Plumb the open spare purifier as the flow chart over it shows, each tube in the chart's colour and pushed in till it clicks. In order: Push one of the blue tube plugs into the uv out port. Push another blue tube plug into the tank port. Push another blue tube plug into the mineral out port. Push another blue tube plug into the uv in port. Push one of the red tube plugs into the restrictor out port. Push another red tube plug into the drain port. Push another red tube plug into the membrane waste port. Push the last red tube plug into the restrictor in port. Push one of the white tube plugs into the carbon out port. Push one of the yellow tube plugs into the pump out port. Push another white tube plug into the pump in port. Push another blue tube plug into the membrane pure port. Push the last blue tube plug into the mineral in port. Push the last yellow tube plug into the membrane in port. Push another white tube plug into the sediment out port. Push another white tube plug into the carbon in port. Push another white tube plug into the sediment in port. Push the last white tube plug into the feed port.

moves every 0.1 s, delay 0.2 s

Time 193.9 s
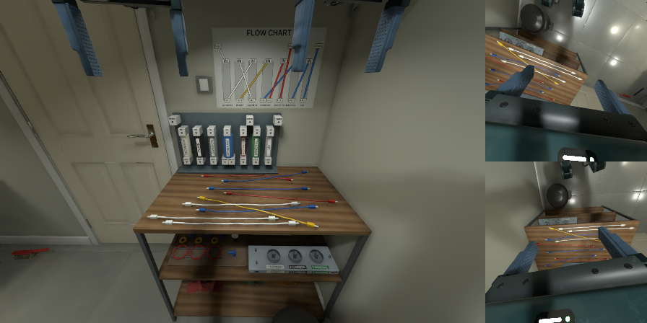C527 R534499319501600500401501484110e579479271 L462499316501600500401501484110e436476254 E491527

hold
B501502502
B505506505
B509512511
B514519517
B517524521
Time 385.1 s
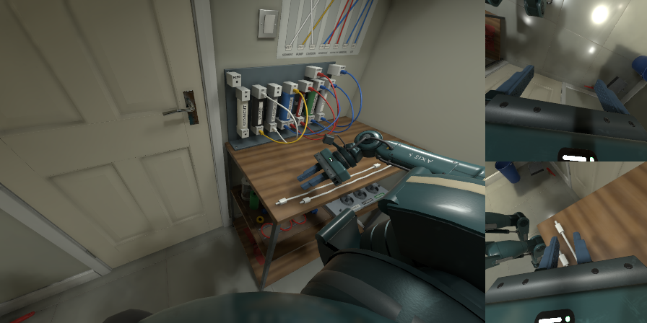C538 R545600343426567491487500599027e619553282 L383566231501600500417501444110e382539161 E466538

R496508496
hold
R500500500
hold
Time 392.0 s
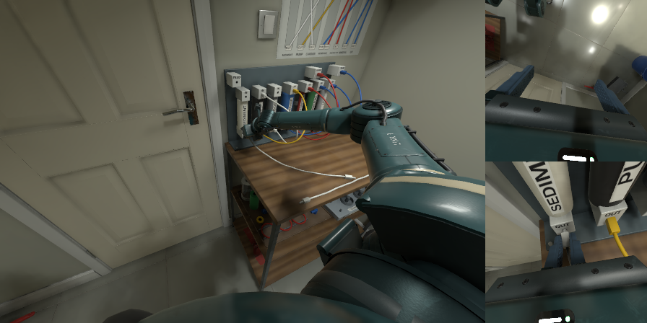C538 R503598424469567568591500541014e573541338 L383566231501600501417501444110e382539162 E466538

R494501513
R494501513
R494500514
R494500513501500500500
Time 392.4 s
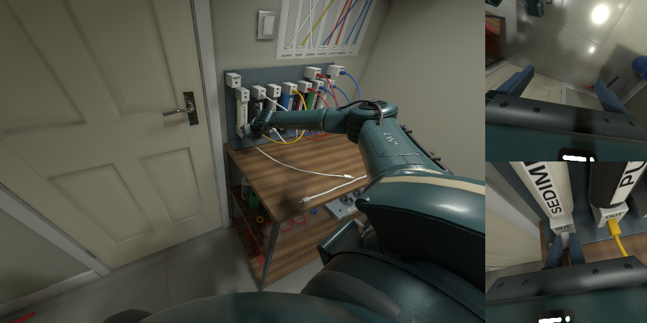C538 R503598425469568567591501541014e572541338 L383566231500600501417501444110e382539162 E466538

R494500513
R494500512501500501500
R494500513501500501500
hold
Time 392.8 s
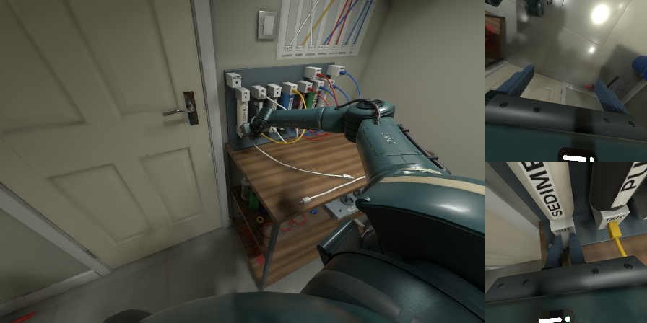C538 R503598425470569566591500541014e570541339 L383566231500600501417501444110e382539162 E466538

R493499513502500501500
R494500512
R497500505504500502500
R500501498505500502500
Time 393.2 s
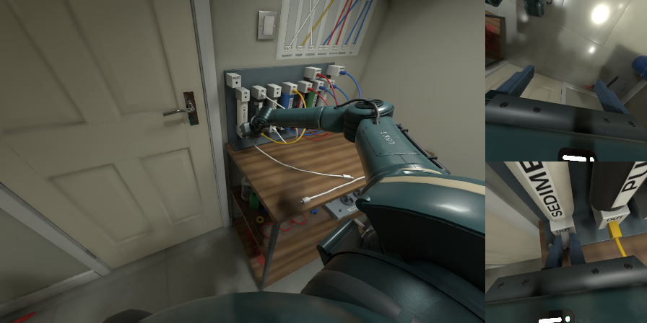C538 R503598425471570565591500541014e570541339 L383566231500600501417501444110e382539162 E466538

R501501497
R500500497
hold
hold
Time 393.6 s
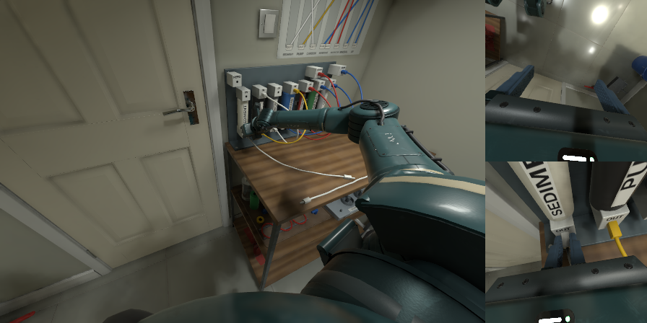C538 R503598424469567568591500541014e573541337 L383566231501600500417501444110e382539161 E466538

R500500498500500500516
hold
R503494492
R507489485e517494492
R512487474501502501500e525494488
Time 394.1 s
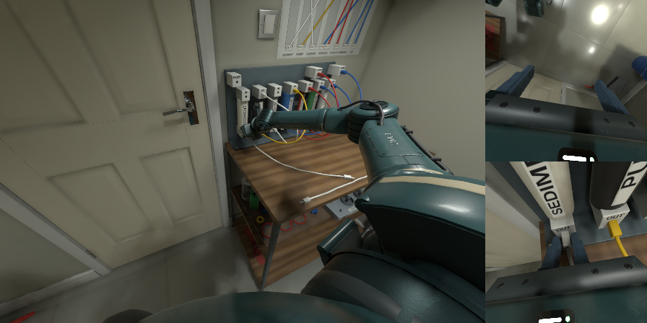C538 R503598424470567568591500541025e573541337 L383566231501600500417501444110e382539162 E466538

R516489466500506500500e528495485
R521491459500512500500
R526494457500516500500
R531497459500518500500
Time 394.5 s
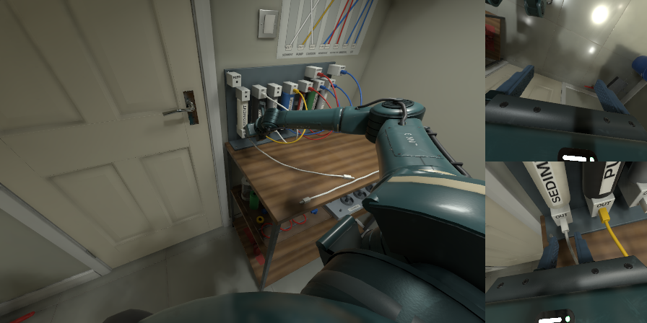C538 R508593414472567569593500538030e582539333 L383566231501600500417501444110e382539161 E466538

R535499463499519500500
R539500465499519500500
R541501468500519500500
R543502470500519499500
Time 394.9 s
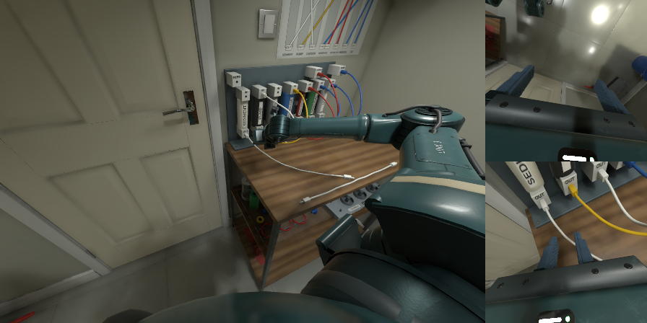C538 R520591396490566574599501513030e593540325 L383566231501600500417501444110e382539162 E466538

R542502472499519499500
R543502473499519500500
R544503473499520500500
R545503474499519500500
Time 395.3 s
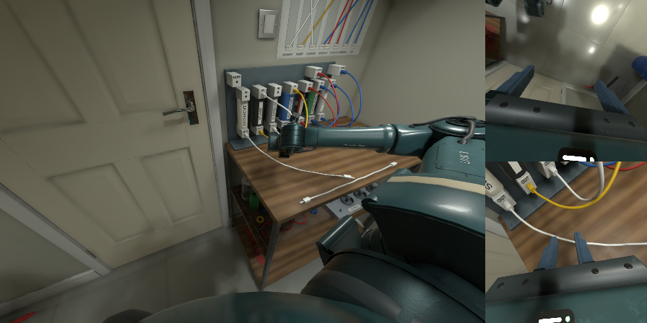C538 R540591382512567574599501483030e604543314 L383566231501600500417501444110e382539161 E466538

R544503475500519499500
R544502475500519499500e514507475
R545503475499519500500
R545503476499519500500
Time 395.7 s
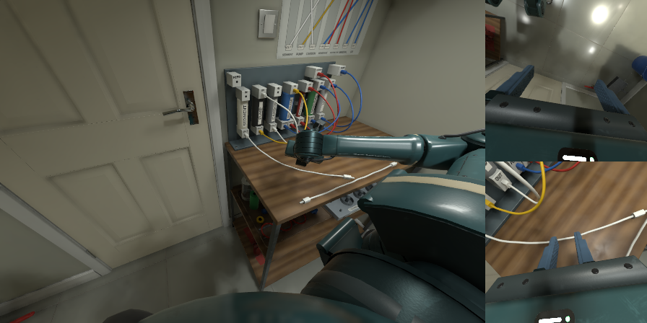C538 R559592371532566567590500456030e611545304 L383566231501600500417501444110e382539162 E466538

R545503476499519500500
R545503475500519500500e512507469
R546502475500518500500
R547503474500518500500
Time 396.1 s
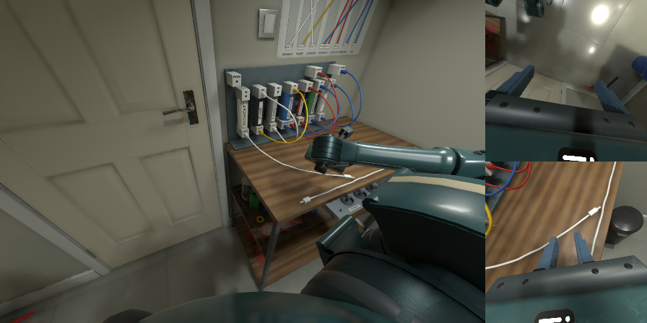C538 R576593362547567557577500436030e615546295 L383565231501600500417501444110e382539162 E466538

R545504475500519499500
R535505485500519499500e503493490
R520506499500518500500e497487515
R500508518499518500500e489488545
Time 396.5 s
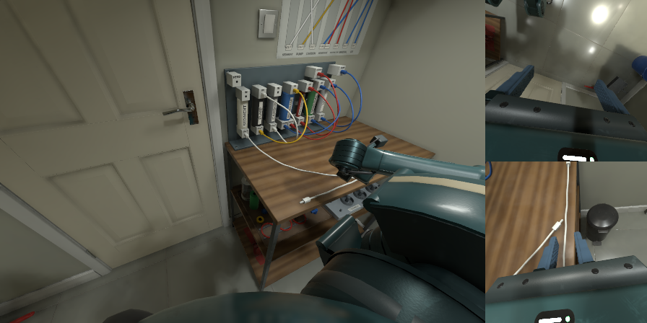C538 R596594351561567542556501417030e620549281 L383565231501600500417501444110e382539162 E466538

R484509531499518500500e478495564
R479511535500516500500
R485512530500513500500
R493514522500508500500
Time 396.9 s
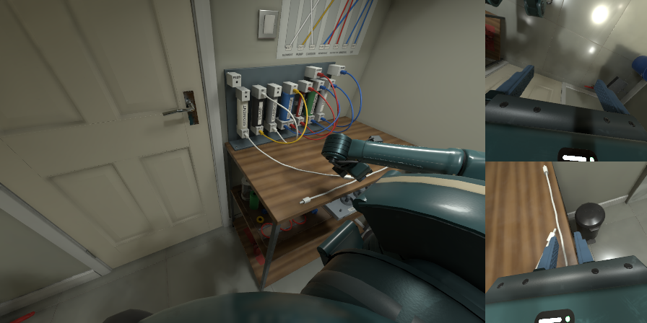C538 R597598359571567522529500404030e612544302 L383566231501600500417501444110e382539161 E466538

R499514514500504500500
R501509506
hold
hold
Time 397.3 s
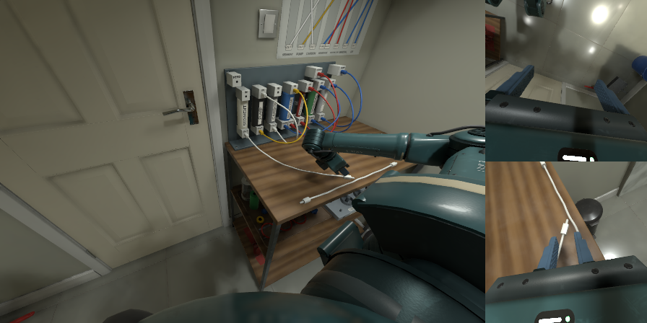C538 R594604367573567514518500402030e606544311 L383566231501600500417501444110e382539161 E466538

hold
R509505502
R518511504
R522517505501499500500
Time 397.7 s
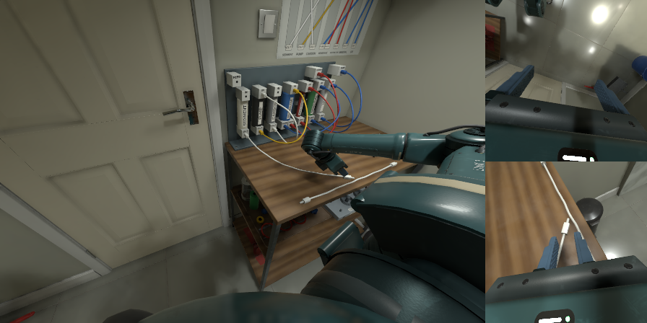C538 R594604367573567514519500402030e606544311 L383566231501600500417501444110e382539161 E466538

R520519505
R514517503
R508513502
R503507501
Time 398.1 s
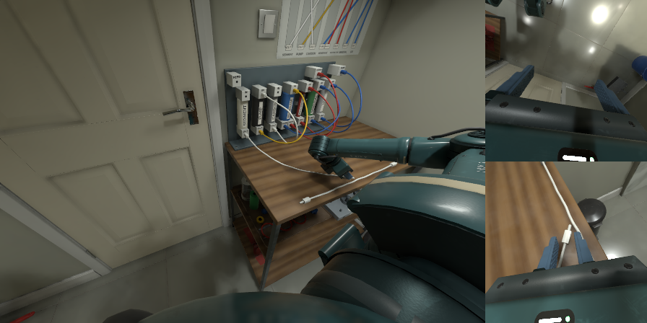C538 R602611369573567515520501402030e608544309 L383566231501600500417501444110e382539162 E466538

hold
hold
R500501500500500501470
hold
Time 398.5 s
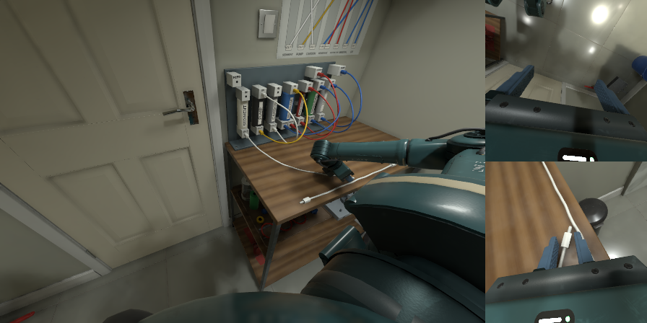C538 R604614370573567515520501402030e608544309 L383566231501600500417501444110e382539162 E466538

hold
hold
hold
hold
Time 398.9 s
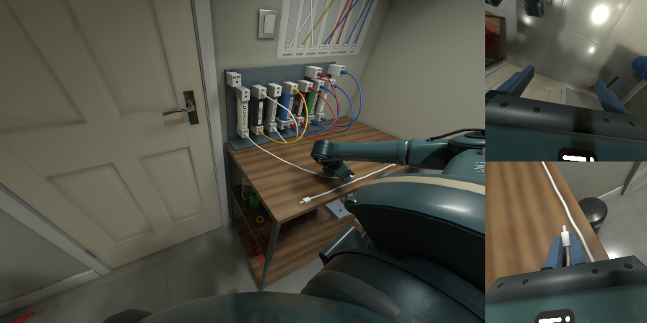C538 R605614369572567515520501402014e608544309 L383566231501600500417501444110e382539162 E466538

hold
hold
hold
R497491502500499500500
R493481504500498500500
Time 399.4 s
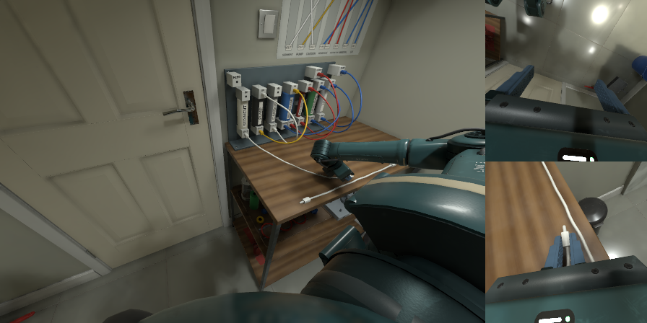C538 R605614369572567515520501402014e608544309 L383566231501600500417501444110e382539162 E466538

R488474508500494500500
R485473512500489500500
R484474514500484499500
R482474516500482499500
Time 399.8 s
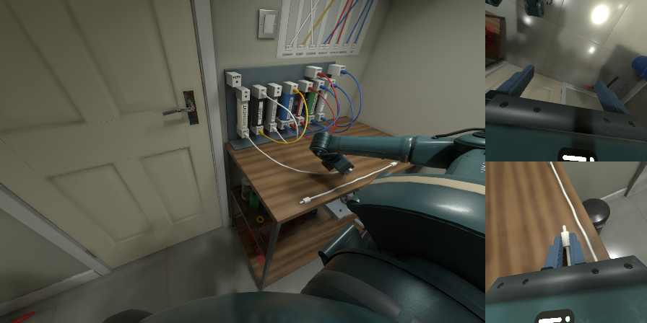C538 R601606372571567520526501403014e608544308 L383566231501600500417501444110e382539162 E466538

R481476517500482500500
R481476519500481500500
R481477519500481500500
R480478519500481500500
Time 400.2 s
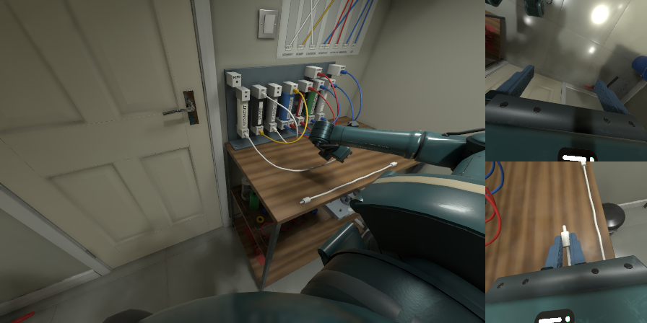C538 R593595379564567537550500414014e610544307 L383566231501600500417501444110e382539162 E466538

R480479519500481500500
R480479519500482500500
R480479520500482500500
R480479520500481500500
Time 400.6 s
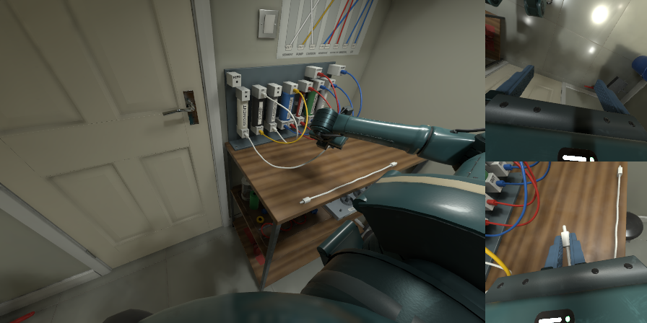C538 R584586387551567554572500431014e610543306 L383566231501600500417501444110e382539162 E466538

R479479520500481500500
R479480520501482500500
R479480520501482500500
R479480521500481500500
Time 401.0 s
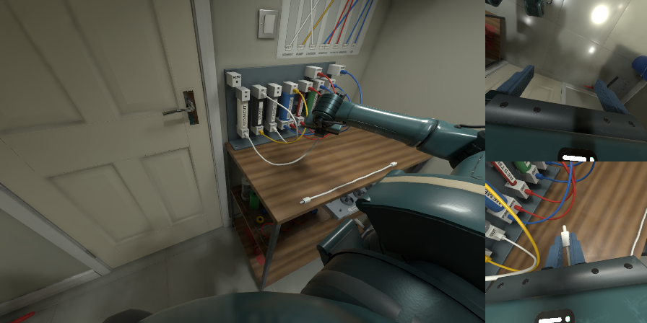C538 R574576397533567566590500456014e609543307 L383566231501600500417501444110e382539162 E466538

R479480521500481500500
R480480520500481500500
R479480520500481500500
R479480521500481501500
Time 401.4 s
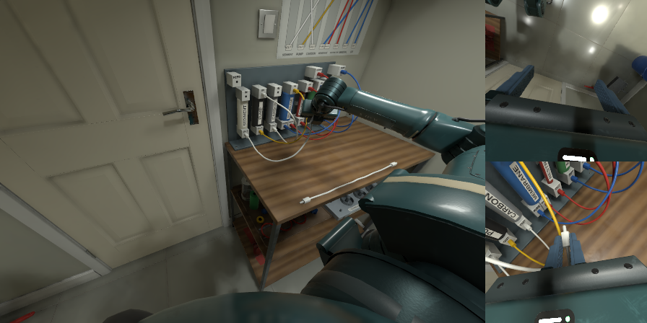C538 R565567406513567573599499483014e607542310 L383566231501600500417501444110e382539161 E466538

R479481521501481500500
R479481521501481500500
R479481521500482500500
R479482522500482500500e485490516 Le500500501
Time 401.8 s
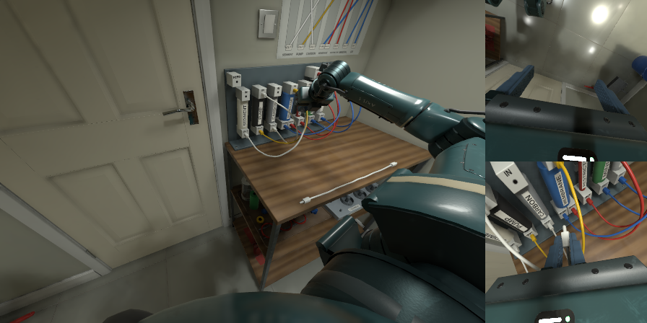C538 R556559415492567574599500511014e603541315 L383566231501600500417501444110e382539162 E466538

R479484523501481500500
R481485524501483500500
R482496527500488500500
R485503529500493500500
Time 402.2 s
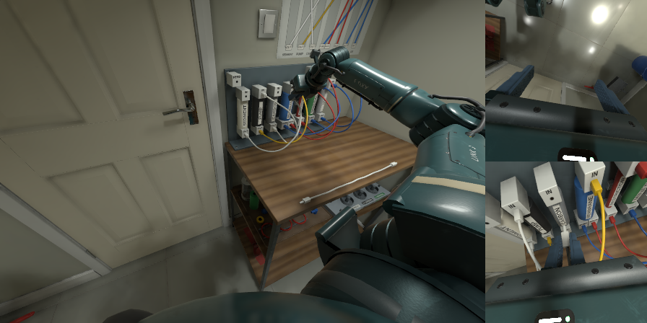C538 R548552423475567570594500534014e598537321 L383566231501600500417501444110e382539162 E466538

R490504524
R493501517
R496500509
hold
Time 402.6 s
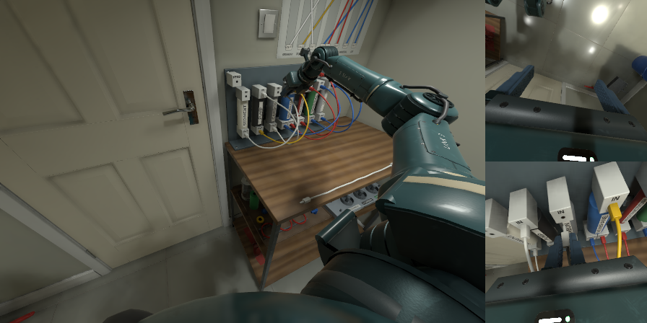C538 R542553435469567567591500542014e585534330 L383565231501600500417501444110e382539162 E466538

hold
hold
hold
hold
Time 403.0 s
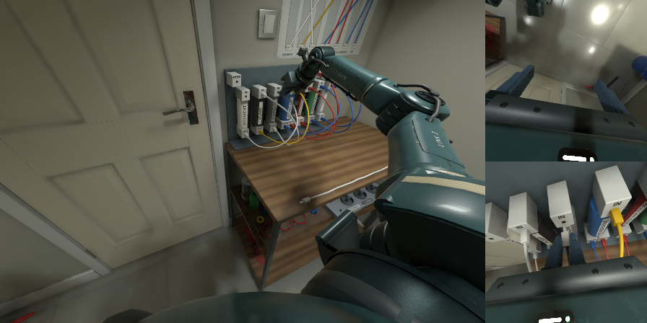C538 R542553436469567567591500542014e585534331 L383565231501600500417501444110e382539162 E466538

R500500501502500500500
R499500503503500501500
R498500505
R497500507
R496499508
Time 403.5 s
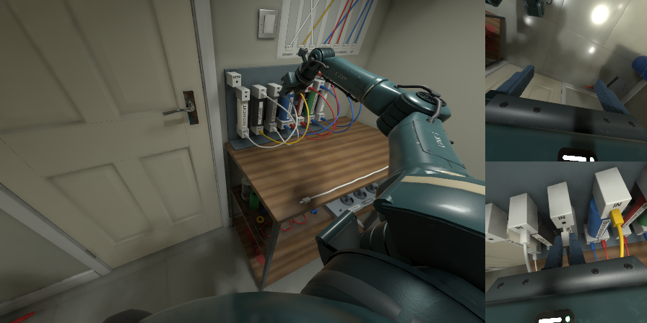C538 R541553436468565569591500542014e585535330 L383565231501600500417501444110e382539162 E466538

R496500508501500500500
R497500506
R498500504
hold
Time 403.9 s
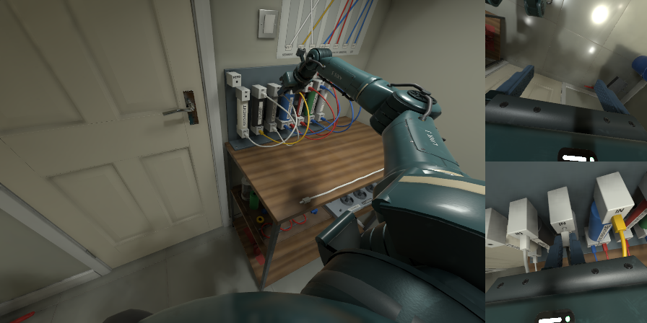C538 R540553439468565569591500542014e582534332 L383565231501600500417501444110e382539162 E466538

hold
R497500506501500501500
R495500510
R495500511
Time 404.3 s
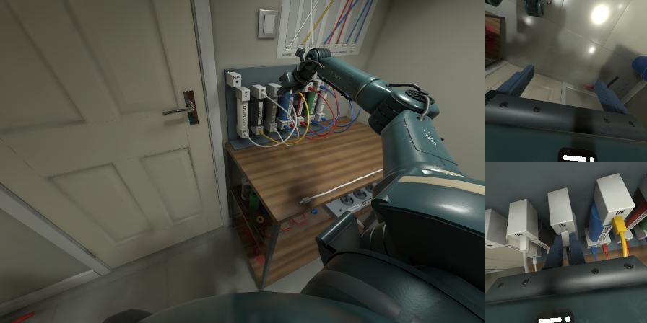C538 R540553440468565569591500542014e581534333 L383565231501600500417501444110e382539162 E466538

R494500512
R494500512
R495500511
R495500510
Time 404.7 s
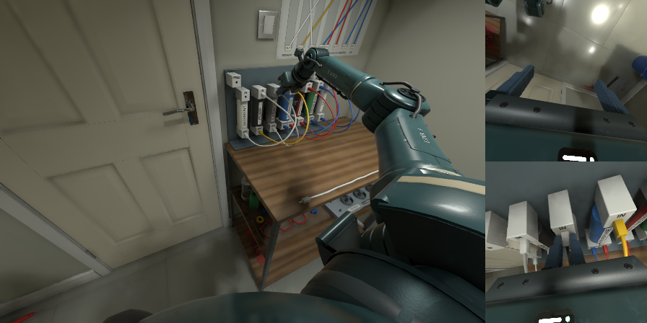C538 R539553442468566568590500543014e578534335 L383565231500600501417501444110e382539162 E466538

R495500511502500500500
R494500511
R494500512502501501500
R494500512502501501500
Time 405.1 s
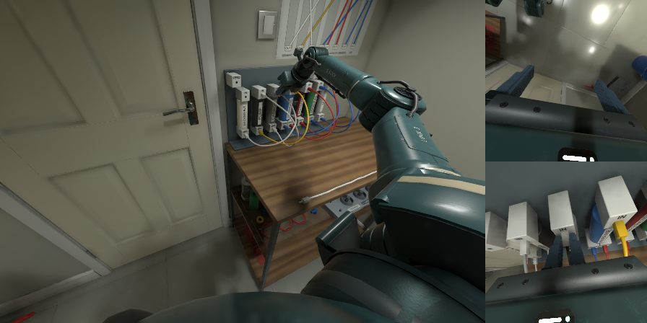C538 R539553442468567567590500543014e577534336 L383565231500600501417501444110e382539162 E466538

R493500513
R493500513503500500500
R494500512
R497500505505500501500
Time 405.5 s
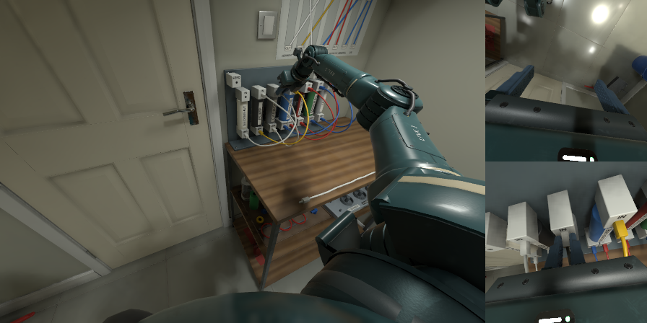C538 R539553442469569566591500542014e575533336 L383565232500600501417501444110e382539163 E466538

R500500498506500502500
R500500497
R500500497
hold
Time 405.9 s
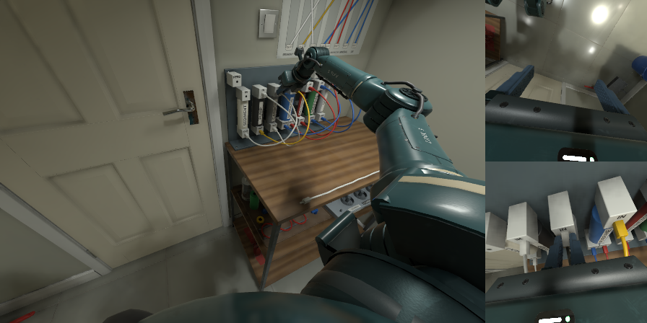C538 R540553441469565569591499542014e580534333 L383565231501600500417501444110e382539161 E466538

hold
R500500499500499501513
R501498498
R503492493500500500500
R506486485
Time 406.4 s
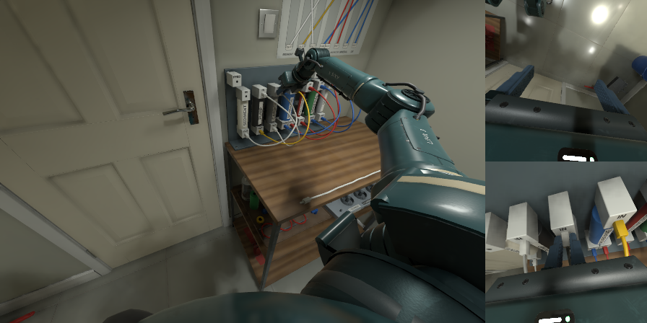C538 R540553441468565569591500542018e580534333 L383566231501600500417501444110e382539161 E466538

R511487472500496500500
R514493462500492500500
R514506457500487500500
R513517454500483500500
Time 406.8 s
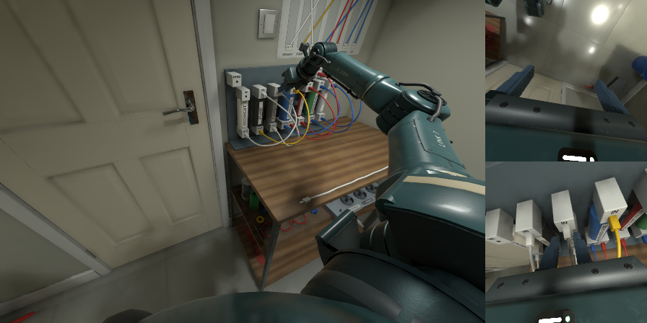C538 R543548432466565568589500546027e591535327 L383566231501600500417501444110e382539162 E466538

R513523453499480500500
R512526453499479500500
R512527453499479499500
R512528454499480499500
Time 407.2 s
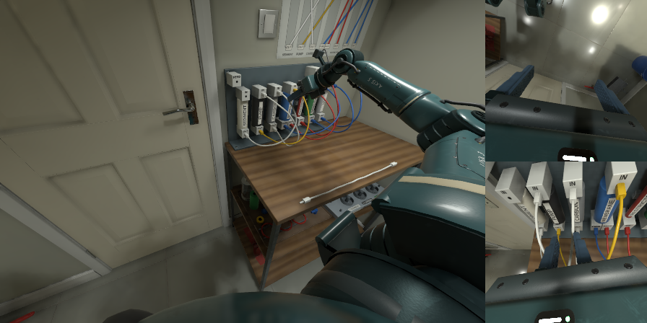C538 R548554415452565559578500563027e602540316 L383566231501600500417501444110e382539162 E466538

R511528454499480500500e518511470 Le500500499
R511528455500480500500e515511472
R511528455500479500500e512511474
R512530455499479499500
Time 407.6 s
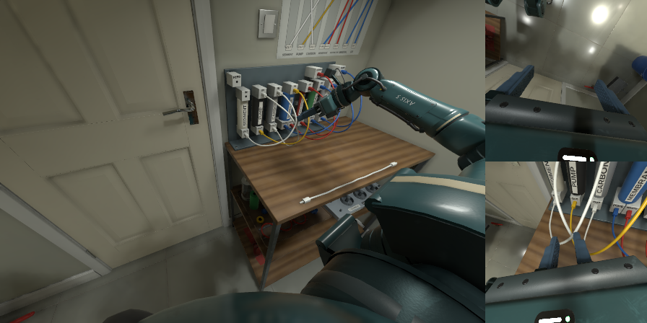C538 R554567393436566541554500584027e613545299 L383566231501600500417501444110e382539162 E466538

R511529456499480499500
R511530455499480499500
R510529456500480500500
R510530456500480500500e504508483
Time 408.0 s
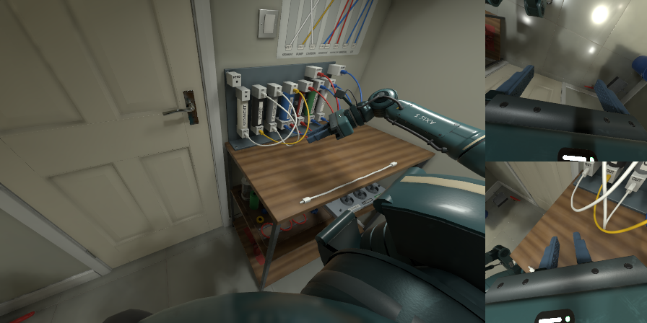C538 R558577376429567522530500596027e617548291 L383565231501600500417501444110e382539162 E466538

R509531456499480499500e503509484
R508530458499481499500
R506529462500483499500
R504526468500485499500
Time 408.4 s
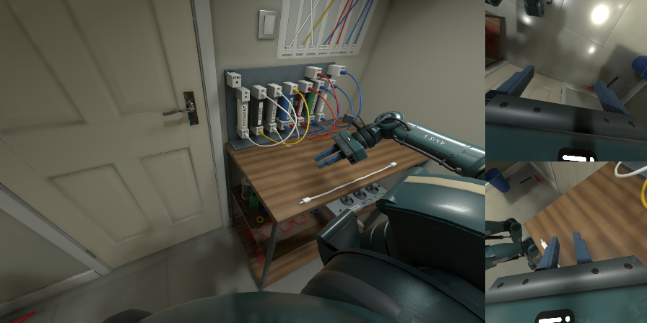C538 R562591357425567501501500600027e619551283 L383566231500600500417501444110e382539161 E466538

R501523477500490499500
R499518485499495500500
R498510493
R499503498
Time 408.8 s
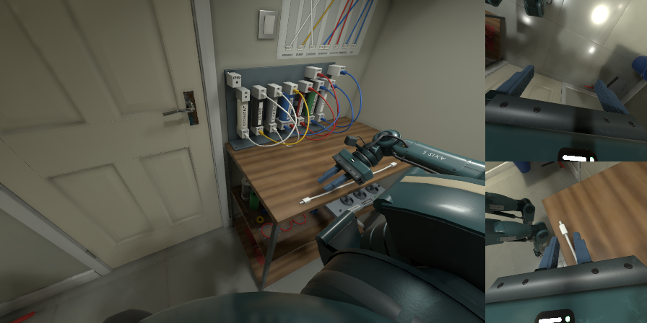C538 R564602343428567485480500598027e620552279 L383566231501600500417501444110e382539161 E466538

R500500500
hold
hold
hold
R500500501
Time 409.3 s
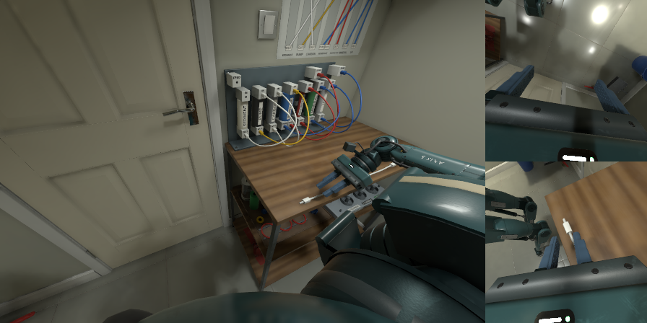C538 R564604341428567483478501598027e620552279 L383566231501600500417501444110e382539161 E466538

hold
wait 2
R491505499
R481511497501500500500
R478517496e499502505
